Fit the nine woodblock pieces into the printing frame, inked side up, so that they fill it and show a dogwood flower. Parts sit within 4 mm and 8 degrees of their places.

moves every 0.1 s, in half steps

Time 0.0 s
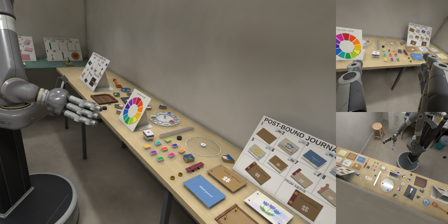C524 R435596452589532533539485409152t500408676i530590678m500590678r470590678e337496477

hold
B500500497
B500500489
B500500477
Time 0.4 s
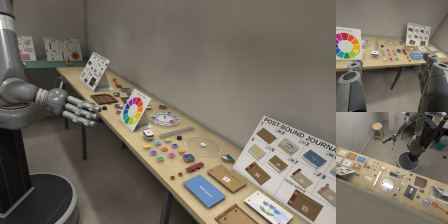C524 R435596450590532531537485408152t500408676i530590678m500590678r470590678e337496477

B500500465
R499500497 B500500455
B500500447
B500500439
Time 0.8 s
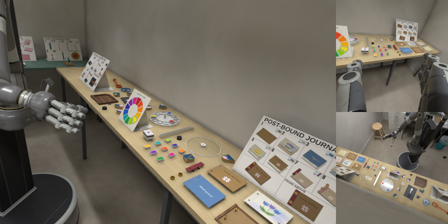C524 R429596435593532520525485404152t500408676i530590678m500590678r470590678e335496474

B500500432
B500500427
R499500497 B500500424
B500500423
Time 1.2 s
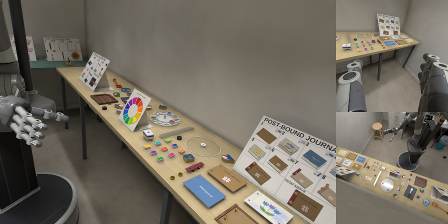C524 R414596411595532499504485401152t500408676i530590678m500590678r470590678e331496469

B500500423
B500500424
B500500428
B500500433
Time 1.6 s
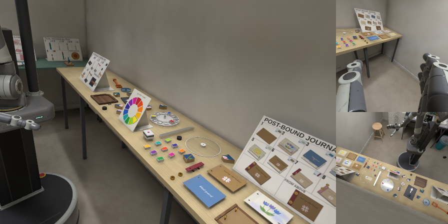C524 R390596387591532475479485403152t500408676i530590678m500590678r470590678e326496465

B500500440
R502500501 B500500448
B500500457
B500500467
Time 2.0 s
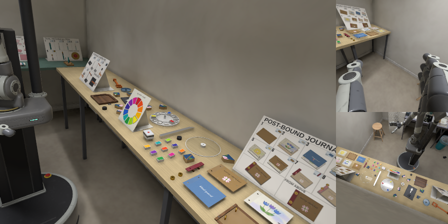C524 R374596377587532462465485408152t500408676i530590678m500590678r470590678e321496463

R501500503 B500500478
B500500490
R502498501 B503500500
B509500507
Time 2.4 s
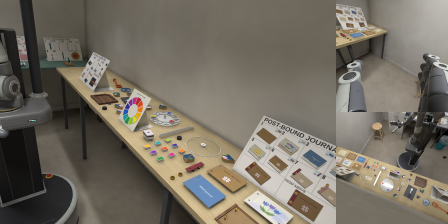C524 R371596375586532459462485409152t500408676i530590678m500590678r470590678e321496463

B518500513
R503502499 B527500519
B535501525
B541501530
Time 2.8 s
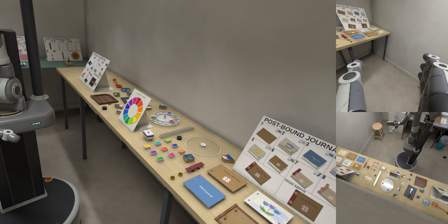C524 R387596369588532465468485406152t500408676i530590678m500590678r470590678e329496455

B548502533
R502500501 B554502538
B559502540
B564502543
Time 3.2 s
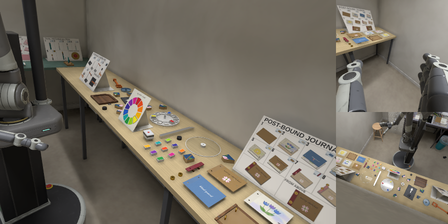C524 R417596361592532475479485403152t500408676i530590678m500590678r470590678e348496440

B567503546
R503502499 B569503548
B570503547
B569503547
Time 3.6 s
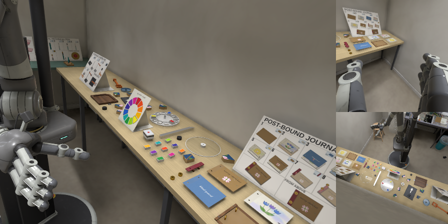C524 R456596355594532489494485401152t500408676i530590678m500590678r470590678e375496423

B568503547
B566503546
B563503543
B559503539
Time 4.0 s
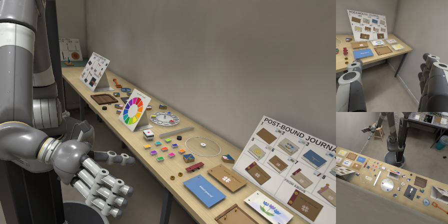C524 R488596355595532501506485401152t500408676i530590678m500590678r470590678e404496411

B553502535
B547502531
B540502527
B533501522
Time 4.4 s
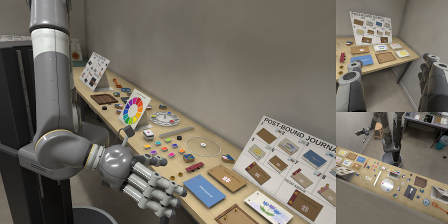C524 R517597358594532512517485403152t500408676i530590678m500590678r470590678e425496405

R498498499 B525501515
R496498499 B516501511
B507501505
hold
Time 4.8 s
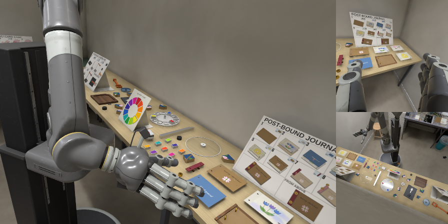C524 R524596358594532514519485403152t500408676i530590678m500590678r470590678e433496403

hold
hold
B500500500
Ri500504499r500504499
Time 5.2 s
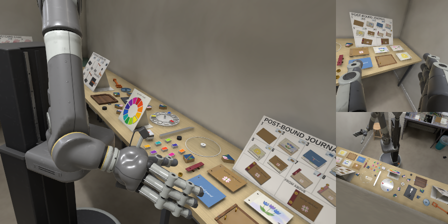C524 R524596358594532513519485403152t500408676i530590678m500590678r470590678e433496403

Ri500514494r500514494
Ri500522488r500522488
Ri500522487r500522487
Ri500517489r500517489
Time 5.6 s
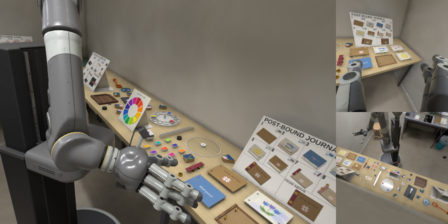C524 R524596358594532513519485403152t500407676i530610669m500590678r470610669e433496403

Ri500514489r500514489
Ri500509492r500509492
hold
Rt500502500m500499500
R509498505501500503500t500510500i500505495m500490500r500505495
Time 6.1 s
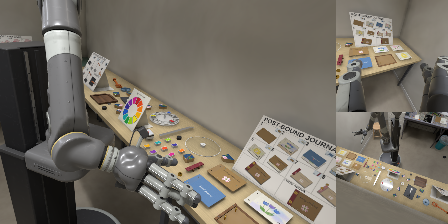C524 R524596358594532514519485403152t500408676i530619662m500590678r470619662e433496403

R522498511502502507500t500512500m500488500
R542498521504504514500t500511500m500489500
R557498532508508521500t500509499m500490499
R566498544509510526500t500508499m500489499
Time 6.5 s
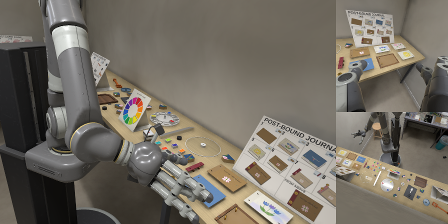C524 R532596363591541512518491402132t500421676i530619662m500576679r470619662e431495408

R570500551509514530500t500507500m500489500
R569502555509516530500t500506500m500488500
R561502553508516528500t500507500m500487500
R555504551509516524500t500508500m500488500
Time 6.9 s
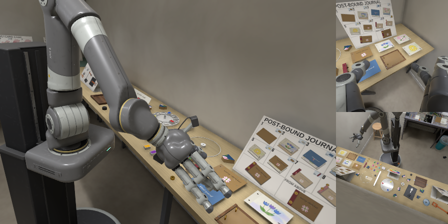C524 R545597373582556508510501400113t500427676i530619662m500564678r470619662e429495414

R548504546509516519500t500508500m500488500
R543506543508514515500t500508499m500488498
R539506542508514513500t500509500m500488494
R538508541508514513500t500509500m500488489
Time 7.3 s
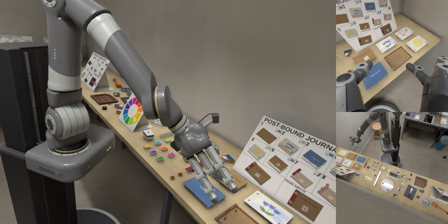C524 R557599383573568503496509401086t500437676i530619662m500546676r470619662e432495414

R538506541510514509500t500510500m500487484
R536508540512514508500t500510500m500496493
R534508540512514508500t500510499m500496492
R532508539512514508500t500511493m500499497
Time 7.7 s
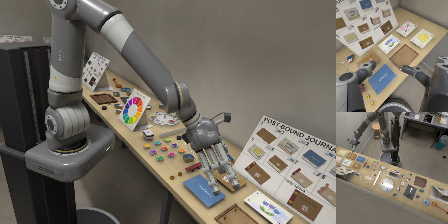C524 R564601391569572502486516402066t500446676i530619662m500536664r470619662e438496412

R532508546513514506500t500512488
R533510548513516506500t500512484
R534512546515516507500t500510492i500505496m500496498r500505496
R536514551517518507500t500509501i500502498m500488495r500502498
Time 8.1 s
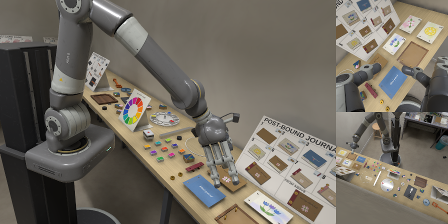C524 R572603402565576502473525407048t500462662i530619662m500534660r470619662e445497411

R539514558518520510500t500498502i500505495m500501500r500505495
R539516564520522510500t500499496m500503502
R541520571521524513500i500505496r500505496
R545522579522526517500t500499496m500503501
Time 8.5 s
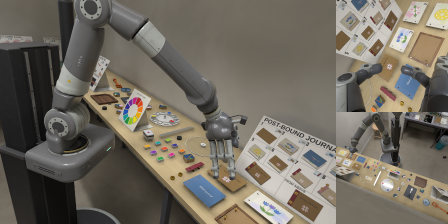C524 R581607416558581503456535417045t500464660i530619662m500533660r470619662e456500415

R545524585521528519500t500500499
R540526586521528521500t500500499i500504496r500504496
R536526587518528524500
R536526587514528528500i500503497r500503497
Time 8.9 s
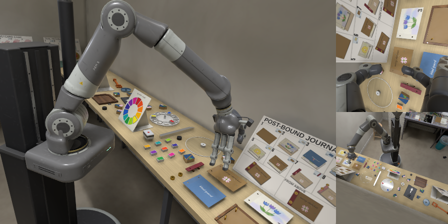C524 R589613435545589505434537435046t500464658i530622660m500534660r470622660e471506424

R533528588509526530500i500504496r500504496
R528530584507526531500i500503497r500503497
R526532586505526531500i500503497r500503497
R521536586501524532500
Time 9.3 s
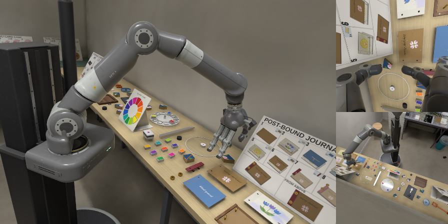C524 R596619454523597504414522453046t500464658i530621661m500534660r470621661e487520436

R516540584499522531500i500503497r500503497
R512542577498520527500
R507542559498516520500
R504542541499512516500i500503497r500503497
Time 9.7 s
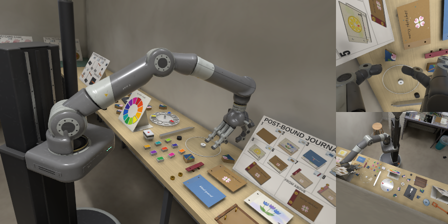C524 R598629470503600500406502467046t500464658i530619662m500534660r470619662e502540447

R502534521
R500524506499502502500i500503497r500503497
R498508499i500506494r500506494
R501504498
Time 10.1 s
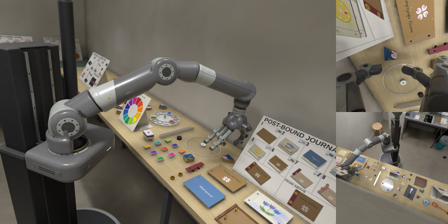C524 R598634473498600499405498470046t500464658i530618663m500534660r470618663e505546449

hold
hold
hold
R502506501i500506495r500506495
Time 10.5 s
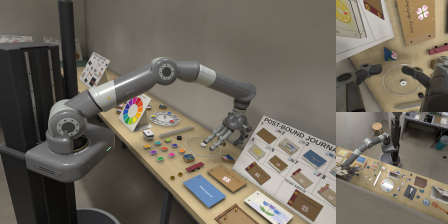C524 R598634473499600499405498470046t500464658i530619662m500534660r470619662e505546449

R502516501r500503497
R502528501i500503497r500503497
R503536499i500503497r500503497
R503540499
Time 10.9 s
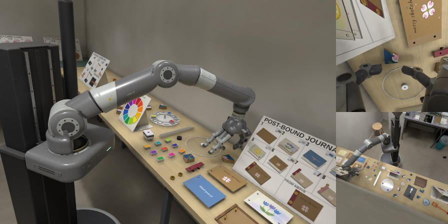C524 R598640473499600499405498470046t500464658i530623659m500534660r470622659e506549449

R502540501502498501500
R500540500
R500538500
R499532502
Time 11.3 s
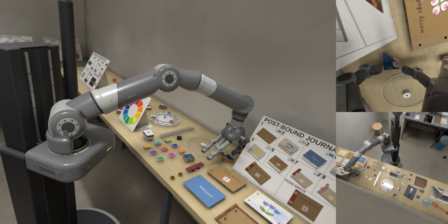C524 R599650473498600500405498469046t500464658i530625657m500534660r470624657e508552450

R498526499
R500516500
R500508500
R500504500
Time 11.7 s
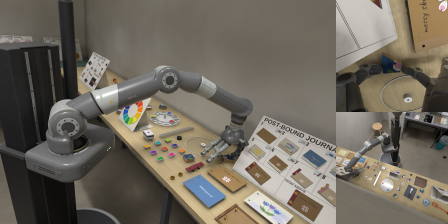C524 R599653473498600500405498469046t500464658i530625657m500534660r470624657e509554450

hold
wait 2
Rt500507500m500491500
Rt500511500m500488500
Rm500488500
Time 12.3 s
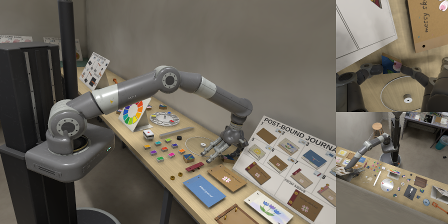C524 R599653473498600500405498469040t500467658i530625657m500530661r470624657e509554450

Rt500502499i500499501m500497498r500499501
Rt500506497i500494505m500489494r500494505
Rt500509495i500493506m500483490r500493506
Rt500509496i500493506m500486493r500492506
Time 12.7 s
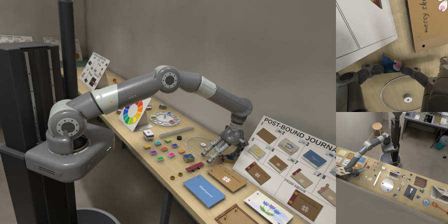C524 R599653473498600500405498469038t500468658i530622659m500530660r470622659e509554450

Rt500508496i500492506m500488495r500492506
Rt500509496i500492506r500492506
Ri500492506m500487495r500492505
Ri500492505m500486494r500492505
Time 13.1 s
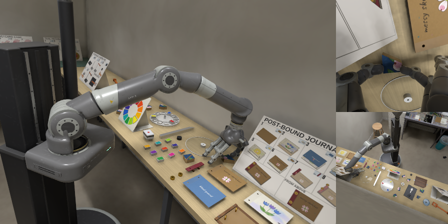C524 R599653473498600500405498469038t500468658i530612667m500529660r470611667e509554450

Rt500510495i500492505m500485494r500492505
Rr500492505
Rt500511495i500493504m500484493r500492505
Ri500494503r500493504
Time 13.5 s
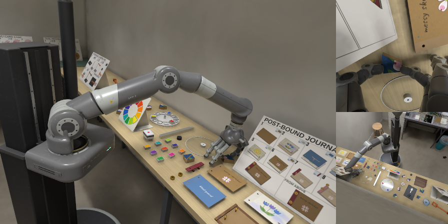C524 R599653473498600500405498469038t500468658i530604672m500529660r470602673e509554450

R500498500
R500490500i500495502r500497501
R498476499501500498500i500495502
R498460499501498498500r500498501
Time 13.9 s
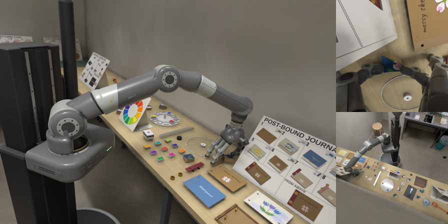C524 R599651473499600500405499469038t500468658i530597675m500529660r470597676e508552450

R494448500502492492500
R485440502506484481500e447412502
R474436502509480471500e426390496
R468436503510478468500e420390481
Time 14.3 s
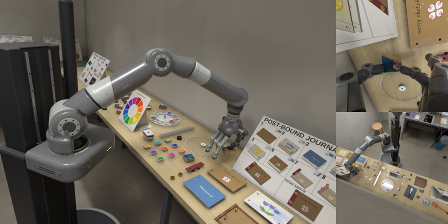C524 R597640474509600504408509461038t500468658i530595676m500529660r470596676e498535449

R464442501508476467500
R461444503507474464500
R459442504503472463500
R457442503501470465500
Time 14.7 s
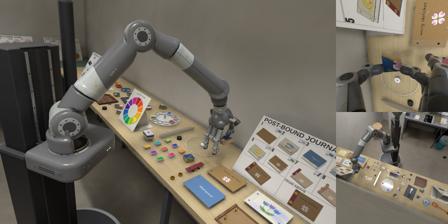C524 R588625475536592514426538444038t500468658i530595676m500529660r470596676e479515442

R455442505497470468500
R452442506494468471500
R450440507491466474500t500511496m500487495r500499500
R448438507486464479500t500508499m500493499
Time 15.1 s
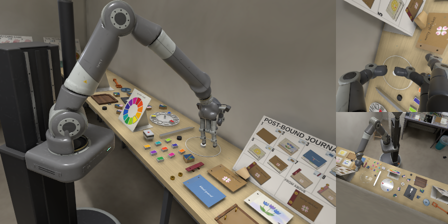C524 R578612476552582522453549427013t500478654i530595676m500514653r470595676e462504433

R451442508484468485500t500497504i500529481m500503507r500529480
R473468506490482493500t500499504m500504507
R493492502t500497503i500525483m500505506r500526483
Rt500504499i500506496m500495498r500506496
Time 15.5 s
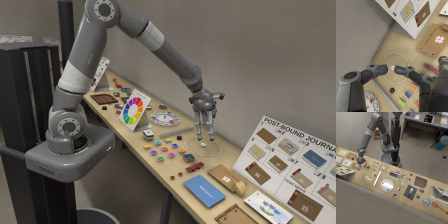C524 R571604478555580524469546417014t500478657i530619661m500515659r470619661e454500429

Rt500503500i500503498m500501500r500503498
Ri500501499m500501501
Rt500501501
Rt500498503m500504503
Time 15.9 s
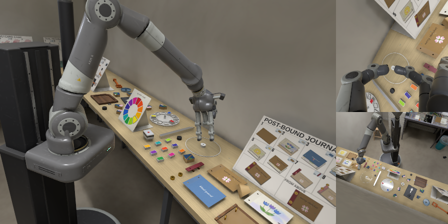C524 R572604478555580524468546417011t500481657i530622659m500516660r470625657e454500429

Rt500484514i500504497m500517513
Rt500460522m500543521
Rt500440518i500504496m500557517
Rt500444508i500501499m500553507
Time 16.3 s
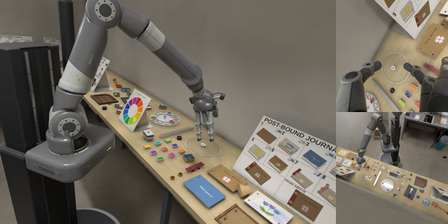C524 R572604478555580524468546417079t500450678i530625657m500553681r470625657e454500429

Rt500459498m500532499
Rm500520497
Rt500490497
Rt500495498m500506498
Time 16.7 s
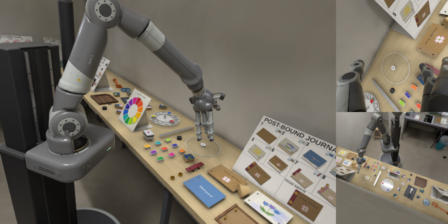C524 R572604478555580524468546417152t500411677i530625657m500587679r470625657e454500429

R502500492t500504499m500493499
R508498480497502501500t500510499m500488499
R518498462494506505500t500511499m500489499
R527504441492510506500t500510499m500489499
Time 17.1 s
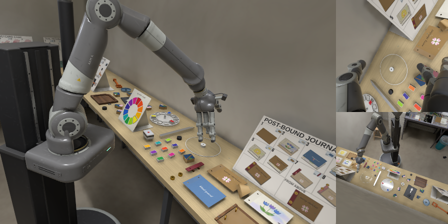C524 R574604473554581521466544417137t500418676i530625657m500579678r470625657e455500429

R537512421490516505500t500508500m500488500
R544520407488520505500t500507500m500487500
R547530402488522505500t500507500m500487500
R547538402488526505500t500507499m500487500
